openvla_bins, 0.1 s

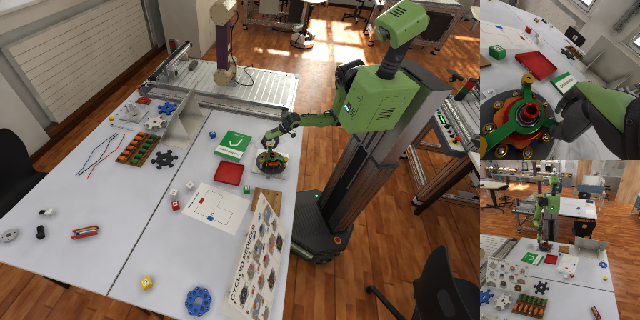R 179 -79 1404, -3 67 75, -100 -5 1, 26, tips 18 28 124, 23 69 125, 6 69 126, -10 40 66. Base. Camera 1789, 3 -67 -74

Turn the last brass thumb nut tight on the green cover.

133 121 135 128 131 131 74 127 126 128 128 128 128 128 128 128 128 128 128 128 128 128
